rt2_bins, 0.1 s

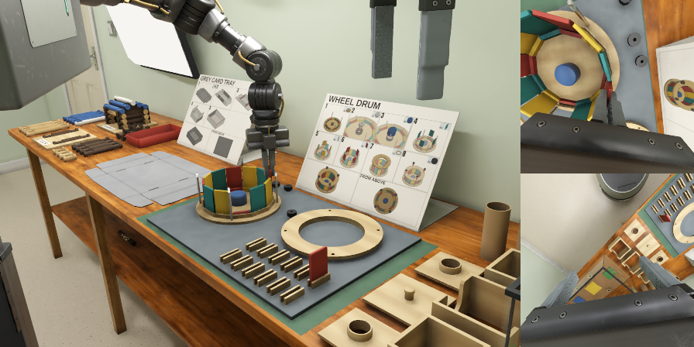R 540 -284 471, 0 0 -100, 0 100 0, 110. L 479 470 101, -1 0 -100, 100 4 -1, 5. Base. Camera 358 -732 552, 7 93 -35, 99 -10 -6

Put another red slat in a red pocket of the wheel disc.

0 128 128 128 128 128 128 0 128 128 124 128 128 128 255 128 128 128
